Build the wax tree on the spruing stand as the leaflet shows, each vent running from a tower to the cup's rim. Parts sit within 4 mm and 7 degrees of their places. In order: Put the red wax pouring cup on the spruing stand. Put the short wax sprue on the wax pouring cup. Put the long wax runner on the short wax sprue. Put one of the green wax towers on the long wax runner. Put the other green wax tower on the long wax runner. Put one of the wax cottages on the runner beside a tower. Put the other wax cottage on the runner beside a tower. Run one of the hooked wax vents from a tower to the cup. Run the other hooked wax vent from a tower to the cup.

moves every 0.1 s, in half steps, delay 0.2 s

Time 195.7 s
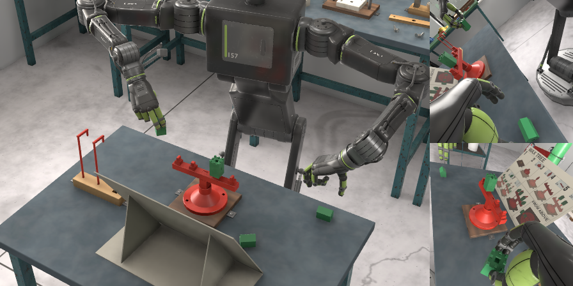C538 R460788646524597504516500401025t515525624i524565625m507564625r490542556l478542551e400738731 L576803589500600500586500450075t515498624i524408626m506408625r490460566l479461559e638746634

R543472437498538502500
R545478435498538502500
R546482434500536500500
R548486432500536500500e545472386
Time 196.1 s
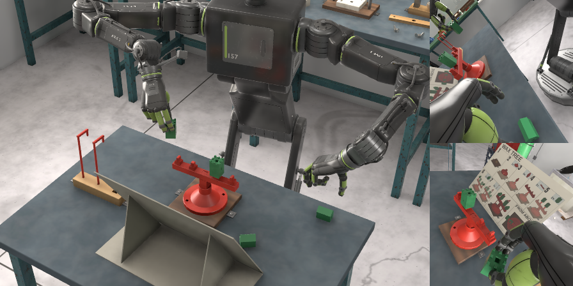C538 R469782631523597496488499401025t515525624i524565625m507564625r490542556l478542551e402732709 L576803589499600500586500450075t515498624i524408626m506408625r490460566l479461559e638746634

R548488430498538500500 Le498492498
R546490434498536502500
R542494441498532502500
R531504457498524500500
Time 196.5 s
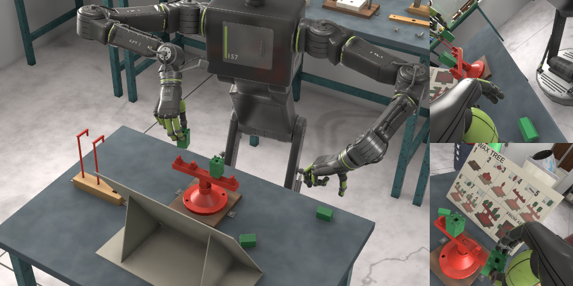C538 R479779617522597490465499406025t515525624i524565625m507564625r490542556l478542551e413727685 L577803589500600500586500450075t515498624i524408626m506408625r490460566l479461559e638745634

R514516478498512500500
R501518496500504500500
hold
hold
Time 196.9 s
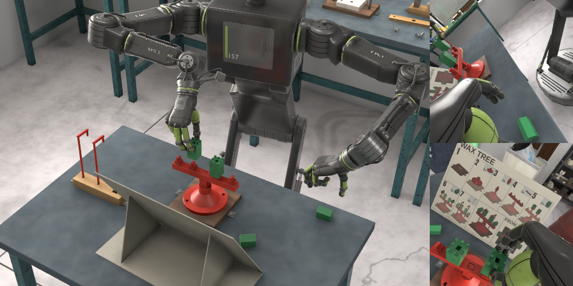C538 R484782609520597487452498412025t515525624i524565625m507564625r490542556l478542551e420728676 L577803589499600500586501450075t515498624i524408626m506408625r490460566l479461559e638745634

R499498504
hold
hold
Rt501520495m499491497r499501500
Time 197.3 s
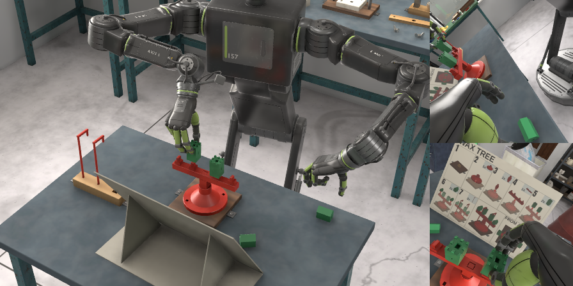C538 R484782609520597487452498412025t515525624i524565625m507564625r490542556l478542551e420728676 L577803589499600500586500450075t515498624i524408626m506408625r490460566l479461559e638745634

hold
R497498506
hold
hold
